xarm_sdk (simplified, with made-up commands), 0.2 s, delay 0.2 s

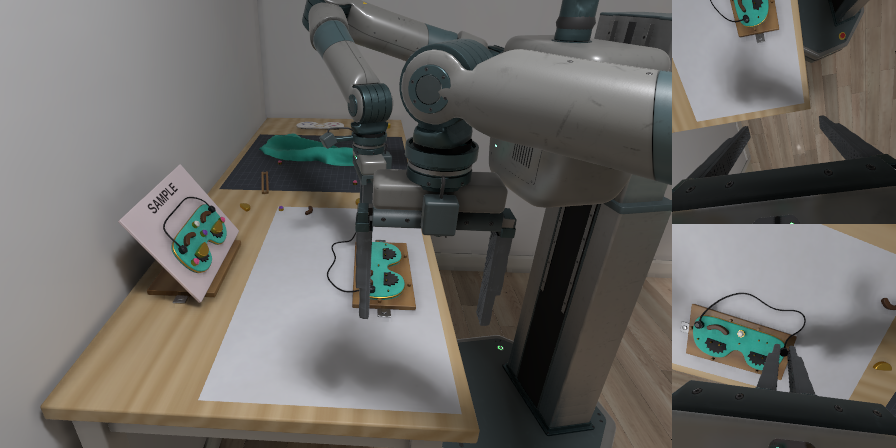R 431 -11 67, 0 0 -100, -4 -100 0, 15. L 457 424 183, 0 0 -100, -97 24 0, 128. Base. Camera 621 823 516, -13 -88 -47, -99 15 0
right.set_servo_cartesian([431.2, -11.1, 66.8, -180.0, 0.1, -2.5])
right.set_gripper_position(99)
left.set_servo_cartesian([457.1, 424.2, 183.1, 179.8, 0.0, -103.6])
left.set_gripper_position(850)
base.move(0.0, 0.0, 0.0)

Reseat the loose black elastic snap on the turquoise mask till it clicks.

right.set_servo_cartesian([420.5, -3.2, 49.3, -180.0, 0.1, -12.0])
right.set_gripper_position(0)
left.set_servo_cartesian([456.8, 424.4, 182.8, 179.8, 0.1, -103.6])
